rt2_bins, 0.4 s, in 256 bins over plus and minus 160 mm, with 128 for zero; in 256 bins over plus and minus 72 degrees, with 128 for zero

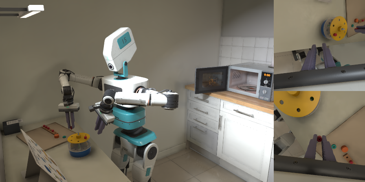R 387 -177 129, 0 -1 -100, 71 -70 0, 16. L 390 181 223, 0 -50 -87, 1 -87 50, 20. Base. Camera 1006 1203 778, -64 -72 -27, -74 67 -3

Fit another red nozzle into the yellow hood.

0 117 199 148 128 128 128 254 128 128 128 128 128 128 215 128 128 128
